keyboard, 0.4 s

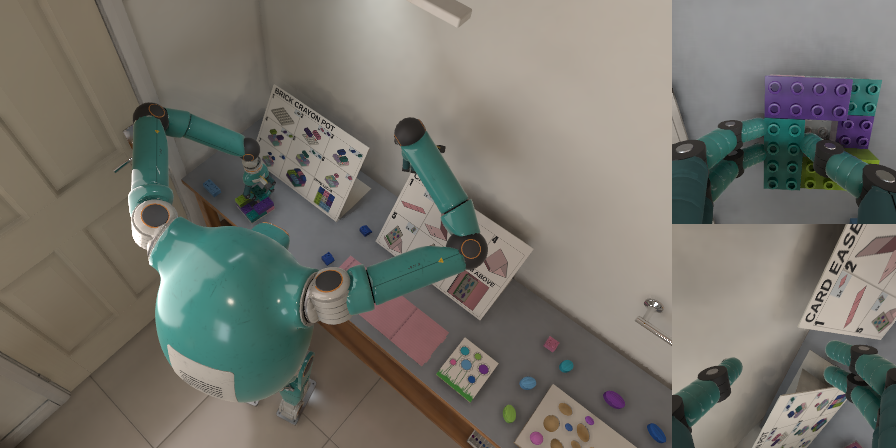R 240 1114 915, 22 86 47, -19 51 -84, 67, tips 0 -43 145, 12 41 146, -12 41 147. L -231 1471 1011, 6 100 -2, -78 3 -62, 25, tips 0 21 144, 12 -21 146, -12 -21 146. Base. Camera 2281, 2 85 52, 100 -2 0

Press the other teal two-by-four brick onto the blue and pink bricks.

L> a4 f10 w2 k4 l4 x15
